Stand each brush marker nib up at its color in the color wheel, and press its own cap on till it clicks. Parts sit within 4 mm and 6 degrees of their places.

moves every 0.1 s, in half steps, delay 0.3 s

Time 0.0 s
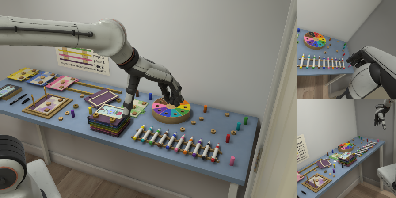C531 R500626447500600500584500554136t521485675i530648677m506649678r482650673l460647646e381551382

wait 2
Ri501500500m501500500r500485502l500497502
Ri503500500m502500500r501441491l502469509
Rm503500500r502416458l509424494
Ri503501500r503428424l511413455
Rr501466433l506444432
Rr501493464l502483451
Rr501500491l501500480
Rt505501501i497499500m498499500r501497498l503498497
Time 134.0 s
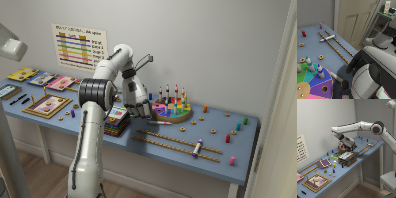C531 R500690528534593515507513401012t524542654i525588656m509561604r486557593l470556584e458619449

R500502498500500504500
R500502498
R502502498500500502500
R500502496500500502500
R500502496498500502500
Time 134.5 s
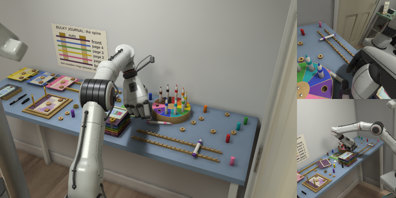C531 R500692528532594513506512401012t524543655i525591656m509562606r486557594l470556585e459620450

R500502498498500502500
R500502498500500502500
R500502498500500502500
R500500498500500502500
hold
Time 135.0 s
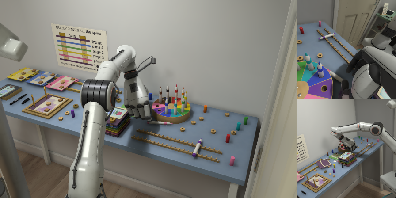C531 R500693528530595512506511401012t524543655i525591656m509562606r486557594l470556585e459621451

hold
R500500496
R500502496
R500506498500500502500
R500508498498500504500
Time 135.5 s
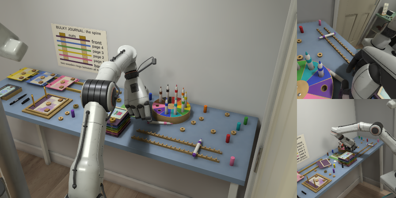C531 R500693528529595512506511401012t524543655i525591656m509562606r486557594l470556585e459621451

R500508498
R500508498500500504500
R498508496500500504500
R500508496498500504500
R500510498
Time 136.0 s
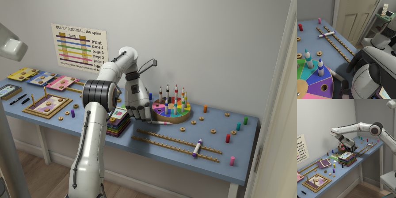C531 R500696528527596511506510401012t524543655i525591656m509562606r486557594l470556585e460622452

R500510498500500504500
R500508498500500504500
R500508498
R500508498500500502500
R500510498
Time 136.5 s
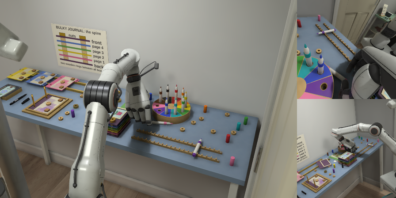C531 R499699528523597510505509401012t524543655i525591656m509562606r486557594l470556585e461622452

R500508498500500502500
R500510498
R500508498
R500508496
R500508498
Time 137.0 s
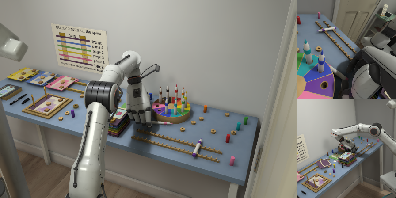C531 R499702528522597510505509401012t524543655i525591656m509562606r486557594l470556585e461623453

R500510498
R500510498
R500498498
R500496498
Ri499500501
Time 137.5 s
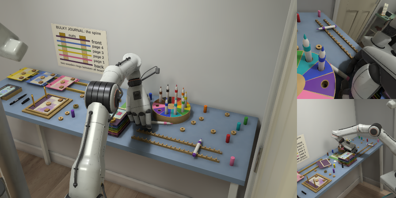C531 R499705528522597510505509400012t524543655i525590656m509562606r486557594l470556585e461624454

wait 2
Ri500501501
Rt500502500i500499501
Rt500505500i500495500
Ri500495500
Rt500504500i501494500
Ri501495500
Rt500502500i501495500
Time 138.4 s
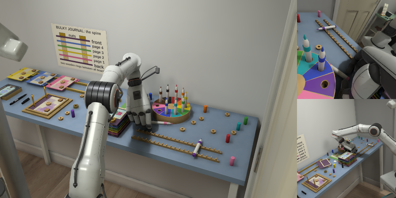C531 R499704528522597510505509400010t524544655i525589657m509561606r486557594l470556585e461624454

Rt500503500i500495500
Rt500503500i500495500
Rt500499500i500499500
R500500498t500501498i500498498m500500498r500500498l500500499
Rt501504498i501496497m500499495r500500496l501500496
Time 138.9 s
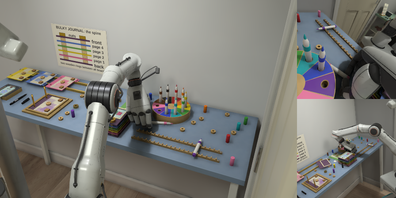C531 R499704528522597510505509401001t524549655i526581657m509561606r486557594l470556585e461624454

Rr500500496
Ri501496499m500500495r500500496l501501496
R500500498t500504499m500500495r500500496l501501496
Rr500500496
Ri500496498m500500496r500501496l500501497
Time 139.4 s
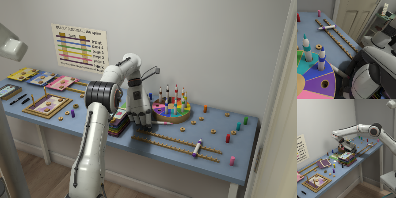C531 R499705528522597510505509400000t525550654i526580656m509561601r486557591l470556582e461624454

Rm500500496r500501496l500501497
hold
Rm500500496r499501496l500501497
hold
Rm500501497r499501497l500501497
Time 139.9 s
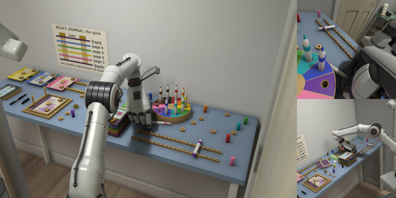C531 R499705528522597510505509401000t525550654i526579656m509561595r486558585l470557577e461624454

hold
Rm500502498r500502499l500501499
hold
hold
R500496496t500505498i501495498m500501500r500502499
R500492492t500506498
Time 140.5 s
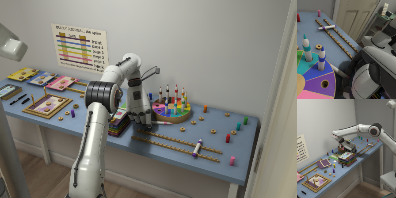C531 R499705528522597510505509401000t525550654i526579656m509563589r486560580l469559572e461624454

R500486490i501494498
R500480486
R498478482t501506497
R498478480
R498480480
R498480480
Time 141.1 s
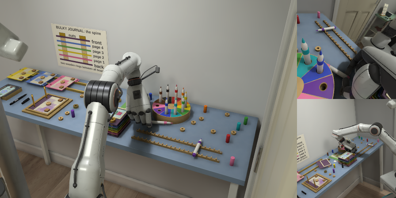C531 R499702526522597510505509401000t524550654i526579657m509564589r486561579l469560572e461622452

R498484484
R498490490
hold
R500498496
hold
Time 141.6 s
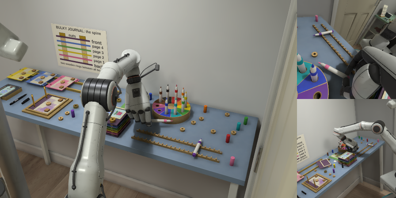C531 R499697522522597510505509401000t524551654i526579657m509564589r486561579l469560572e461618447

hold
R498492494498496500500
R498488488498490500500
R496486478498480500500
R494488468498470500500
R492490464496466500500
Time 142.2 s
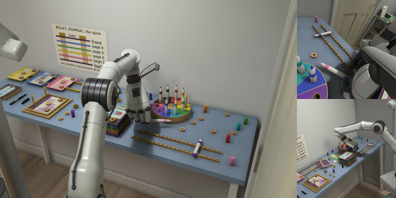C531 R499697521521597509506508401000t524551654i526579657m509564589r486561579l469560572e460617447

R492494466496464500500
R494496468496464500500
R494496468496464500500
R496498470496464500500
R496498470496466500500
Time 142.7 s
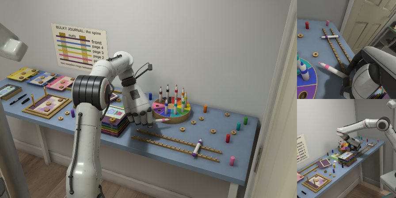C531 R497694514518598512532506406000t524551654i526579657m509564589r486561579l469560572e457609435

R496498470496466500500
R494498470496464500500
R494500470494464500500
R494500470494466500500
R496500470496466500500
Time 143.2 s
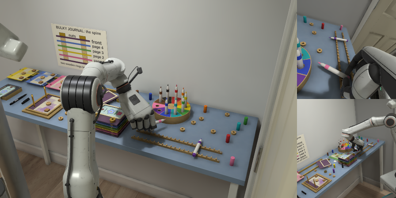C531 R496694506513598515562503422000t524551654i526579657m509564589r486561579l469560572e453602421

R496500468498466500500
R494502464496466500500
R492502466496468500500
R496506474498476500500
R498508482498486500500
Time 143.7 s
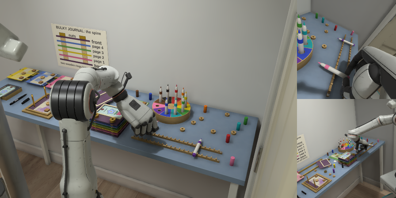C531 R494695499508599514585501447000t524551654i526579657m509564589r486561579l469560572e452598405

hold
hold
hold
hold
hold
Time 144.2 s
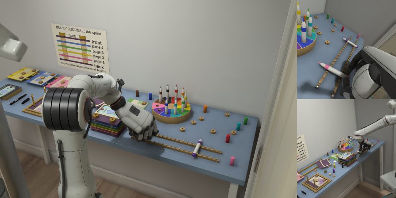C531 R493697493505599513593500464000t524551654i526579657m509564589r486561579l469560572e451597395

hold
R502500500
hold
hold
Rt502505498i501493496
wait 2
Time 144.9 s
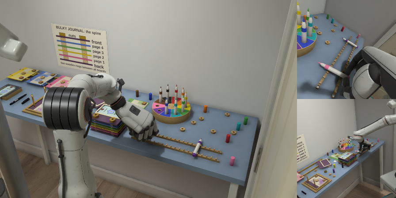C531 R493697493506599513593500463000t524551654i526579657m509564589r486561579l469560572e451597396

R500502498
R502504496502498500500
R502506496
R502506496
R500508498
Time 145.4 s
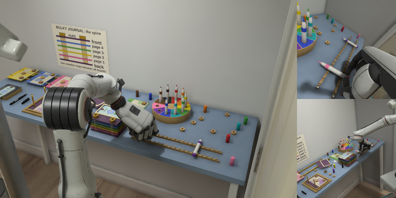C531 R493697493506599513593500463000t524550654i526579657m509564589r486561579l469560572e451597396

R500508498
R500506498
R502504498
hold
hold
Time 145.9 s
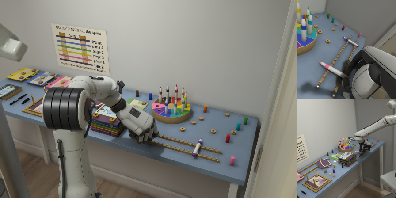C531 R493699493505599514593500464000t524550654i526579657m509564589r486561579l469560572e451597395

R500500498
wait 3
Rt501503499i501497498
Rt499500500i500499500
Rt500499500i500501500
Rt500498500i499502500
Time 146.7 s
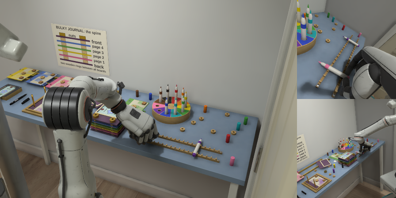C531 R493700493505599514593500464000t524550654i526579657m509564589r486561579l469560572e451597396

Rt501498500i500502500
Rt501497500i500503500
Rt500494500i499509500m500499506r500497504l501497503
Rt500496500m500499508r500498504l500498504
Rt500498500m500499508r500497509l501497508
